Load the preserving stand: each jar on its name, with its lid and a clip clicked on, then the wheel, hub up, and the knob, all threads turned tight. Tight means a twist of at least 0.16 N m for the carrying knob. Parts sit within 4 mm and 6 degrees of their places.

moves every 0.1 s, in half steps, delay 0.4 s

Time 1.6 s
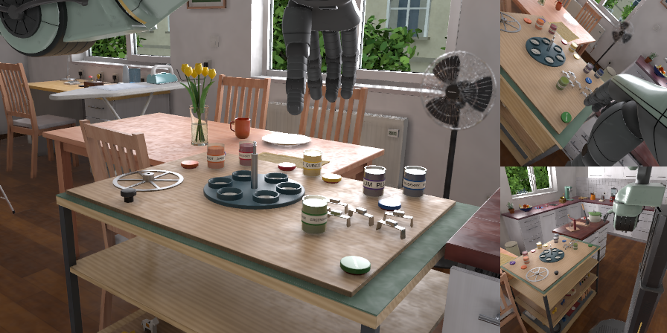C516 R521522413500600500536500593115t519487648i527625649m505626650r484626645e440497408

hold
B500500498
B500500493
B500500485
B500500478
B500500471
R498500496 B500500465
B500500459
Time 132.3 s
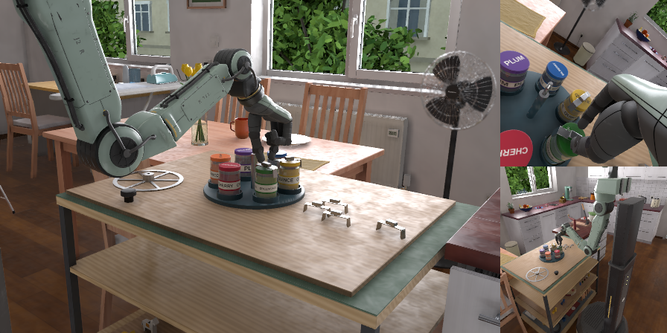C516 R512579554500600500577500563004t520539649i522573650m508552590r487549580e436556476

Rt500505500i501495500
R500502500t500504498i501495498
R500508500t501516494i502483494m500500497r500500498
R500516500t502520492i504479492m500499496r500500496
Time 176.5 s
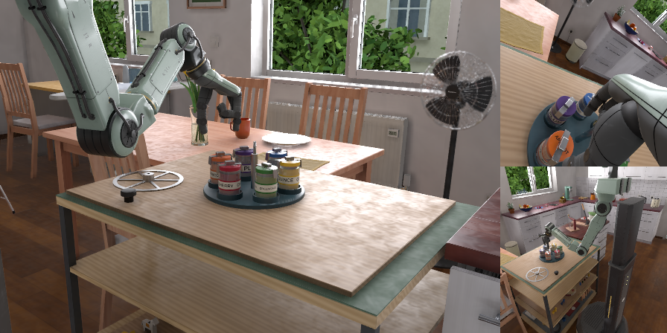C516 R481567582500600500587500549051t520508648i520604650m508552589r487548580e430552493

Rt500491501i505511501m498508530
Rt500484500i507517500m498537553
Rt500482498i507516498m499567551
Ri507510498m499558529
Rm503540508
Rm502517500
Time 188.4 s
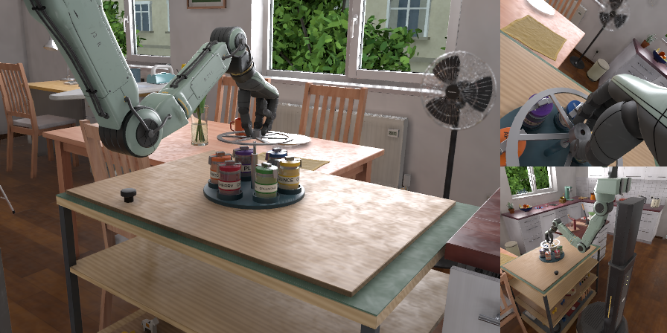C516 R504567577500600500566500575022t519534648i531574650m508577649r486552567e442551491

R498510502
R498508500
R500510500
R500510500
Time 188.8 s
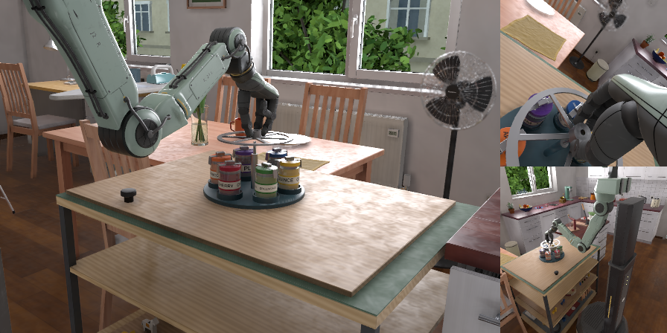C516 R504568577500600500566500575022t519534648i531574650m508577649r486552567e442551490

hold
hold
hold
R500512498
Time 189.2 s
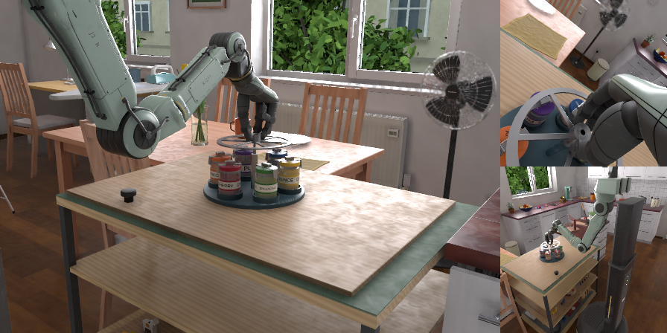C516 R504571577500600500566500575022t519534648i531574650m508577649r486552567e441551490

R500524498
R500526500
R500524500t502515496i498491497m500494497
R500516500t501505499i499497499m500498499
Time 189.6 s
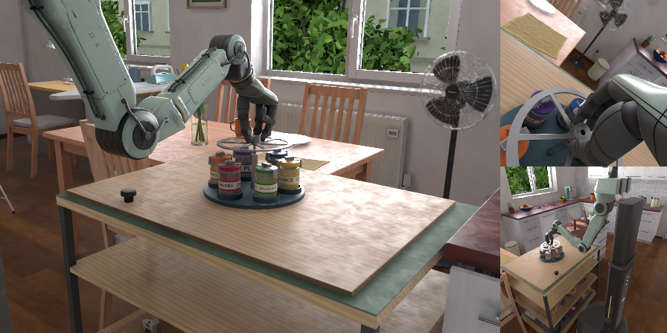C516 R504572577500600500566500575022t519534648i531574650m508577649r486552567e441551489

R498508500t500499500i500501500m500501500
R500502500
R500504500i500501500m500501500
Rt500499500i500501500m500501500
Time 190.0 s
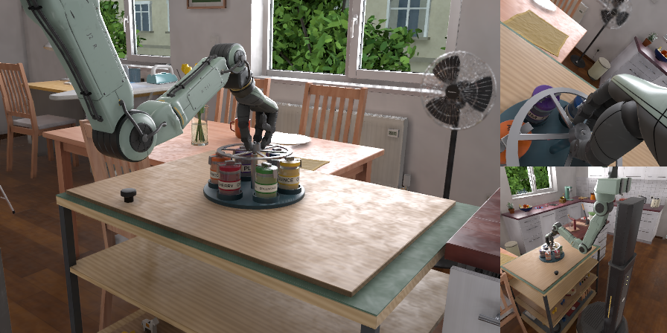C516 R504577577500600500566500575022t519534648i531574650m508577649r486552567e440552488

Rt500498500i500503500m500503500
Rt501493500i500509499m500508500r500498503
Rt501488500i500513499m500510500r500499506
Rt501486500i500512499m500509500r500499506
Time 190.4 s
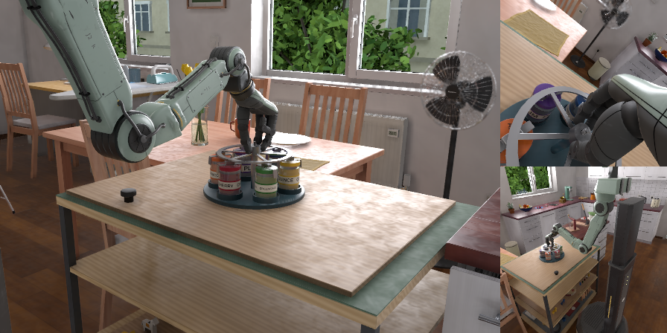C516 R504578577500600500566500575026t519532648i531575651m508578650r486552567e439553487

R500500500t501488500i500507500m500504500r500499507
R498482500t500492500r501499506
R494460500r501498505
R468452504t500503500i500499500r500499503
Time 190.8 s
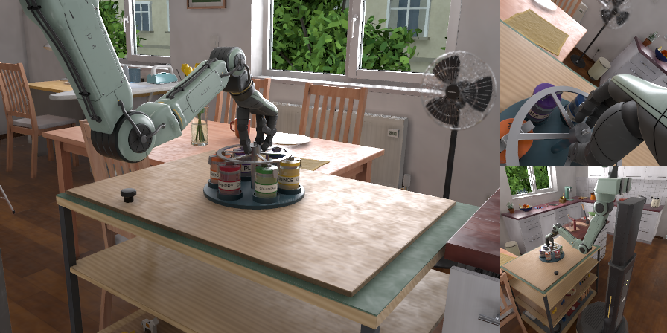C516 R504579577500600500566500575038t519527648i531583650m508585650r486551570e439553487

R437456508t500503500i500503500m500504500r500499502
R412478504t500504500
R398504497
R397522489
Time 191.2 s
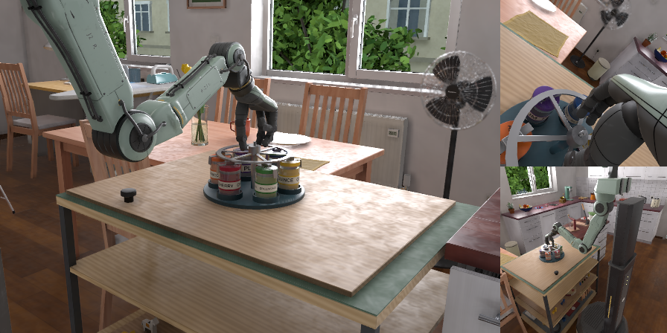C516 R503575577500600500566500575056t520515648i531590650m508590650r487549578e440552488

R399528481500498502500
R402532475
R402534471
R404534469
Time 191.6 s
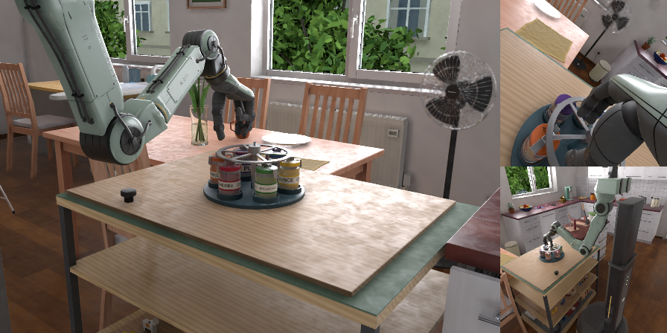C516 R486570577501600500566499575056t520518648i531593650m508593650r487548580e432554486

R404536467
R406536465
R408536463
R411536461500498502500
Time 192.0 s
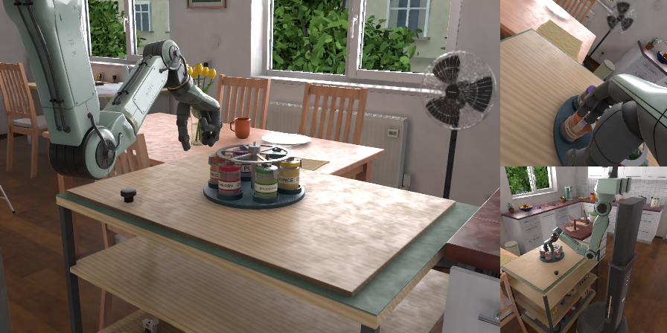C516 R463576572501600500566499575055t520519648i531593650m508594650r487548580e422558474

R413536462
R424536466
R440532474
R461526483
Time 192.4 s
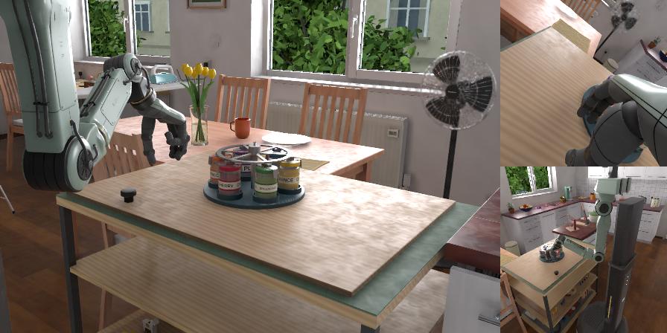C516 R442584564501600500566499575055t520519648i531593650m508594650r487548580e417560459

R479520490
R490510495
R496502498
hold
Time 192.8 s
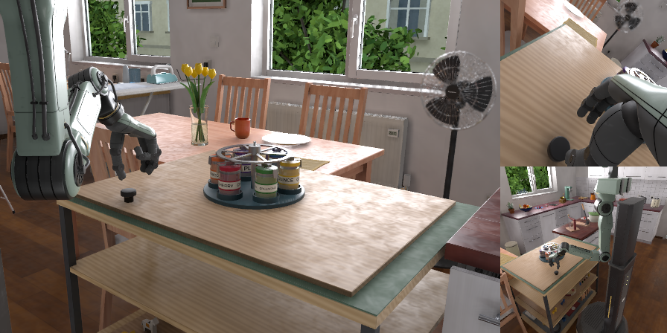C516 R425592556501600501565499576055t520519648i531593650m508594650r487548580e417560449

hold
R502510500
R500522500
R500528500
